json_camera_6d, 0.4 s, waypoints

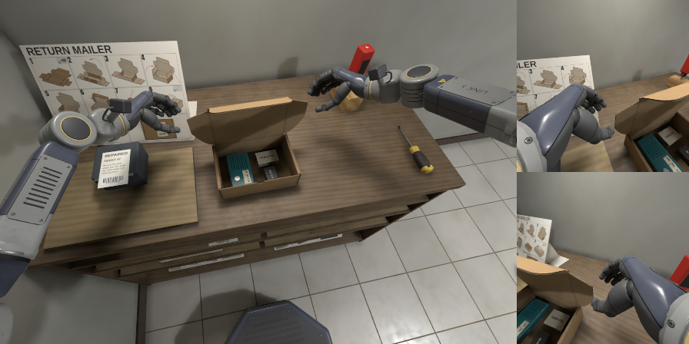R 160 -200 643, -65 40 65, -25 -92 31, 42, tips 15 18 124, 20 75 125, 4 75 125, -13 76 122, -28 78 109. L -215 -136 599, 58 19 79, 13 94 -32, 41, tips 15 -19 125, 21 -75 126, 4 -75 125, -12 -76 122, -27 -77 109. Base. Camera 1473, 2 -50 -87
{"right": {"position": [0.160, -0.200, 0.643], "rotation": [-0.718, -0.036, -0.696, -0.252, -0.917, 0.308], "gripper": 0.042, "thumb": [0.015, 0.018, 0.124], "index": [0.020, 0.075, 0.125], "middle": [0.004, 0.075, 0.125], "ring": [-0.013, 0.076, 0.122], "little": [-0.028, 0.078, 0.109]}, "left": {"position": [-0.215, -0.136, 0.599], "rotation": [0.805, -0.289, -0.519, 0.131, 0.938, -0.320], "gripper": 0.041, "thumb": [0.015, -0.019, 0.125], "index": [0.021, -0.075, 0.126], "middle": [0.004, -0.075, 0.125], "ring": [-0.012, -0.076, 0.122], "little": [-0.027, -0.077, 0.109]}, "base": [0.000, 0.000, 0.000]}

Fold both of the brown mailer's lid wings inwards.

{"right": {"position": [0.137, -0.189, 0.653], "rotation": [-0.718, -0.036, -0.695, -0.252, -0.917, 0.308], "gripper": 0.034, "thumb": [0.015, 0.022, 0.124], "index": [0.021, 0.071, 0.125], "middle": [0.004, 0.071, 0.125], "ring": [-0.013, 0.071, 0.122], "little": [-0.028, 0.071, 0.109]}, "left": {"position": [-0.191, -0.131, 0.613], "rotation": [0.804, -0.289, -0.519, 0.131, 0.938, -0.320], "gripper": 0.031, "thumb": [0.015, -0.025, 0.125], "index": [0.021, -0.069, 0.126], "middle": [0.004, -0.071, 0.126], "ring": [-0.012, -0.071, 0.122], "little": [-0.027, -0.072, 0.109]}, "base": [0.000, 0.000, 0.000]}
